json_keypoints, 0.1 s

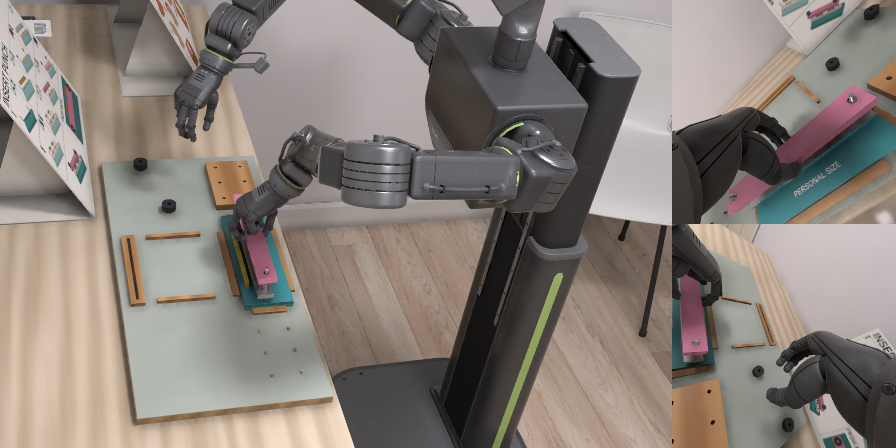R 534 -202 173, 0 0 -100, 77 64 0, 30, tips 13 18 105, 20 61 105, 5 61 105, -8 34 56, -18 33 50. L 463 -3 85, -7 0 -100, -100 1 7, 27, tips 13 -20 104, 19 -59 105, 5 -59 105, -9 -36 47, -19 -36 42. Base. Camera 827 1305 1208, -29 -73 -62, -96 26 14
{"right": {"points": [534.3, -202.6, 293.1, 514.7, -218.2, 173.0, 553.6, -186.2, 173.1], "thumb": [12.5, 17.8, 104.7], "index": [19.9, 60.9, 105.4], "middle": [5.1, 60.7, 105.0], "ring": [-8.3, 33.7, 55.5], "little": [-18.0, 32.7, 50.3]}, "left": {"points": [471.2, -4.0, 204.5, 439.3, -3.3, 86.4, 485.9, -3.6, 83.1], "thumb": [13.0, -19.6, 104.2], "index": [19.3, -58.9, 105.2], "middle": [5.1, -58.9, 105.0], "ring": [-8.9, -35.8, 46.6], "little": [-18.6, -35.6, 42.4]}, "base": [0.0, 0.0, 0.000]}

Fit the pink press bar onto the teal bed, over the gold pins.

{"right": {"points": [542.1, -210.4, 284.2, 522.3, -227.8, 164.1, 563.0, -193.1, 164.3], "thumb": [12.5, 14.8, 104.7], "index": [19.9, 62.9, 105.4], "middle": [5.1, 63.7, 105.0], "ring": [-8.2, 33.5, 55.8], "little": [-17.8, 32.6, 50.4]}, "left": {"points": [471.2, -3.3, 204.5, 446.7, -2.6, 85.9, 478.5, -2.7, 83.6], "thumb": [14.0, -35.6, 100.2], "index": [18.3, -50.9, 103.2], "middle": [5.1, -52.0, 103.1], "ring": [-9.0, -36.0, 46.5], "little": [-18.2, -35.6, 42.3]}}
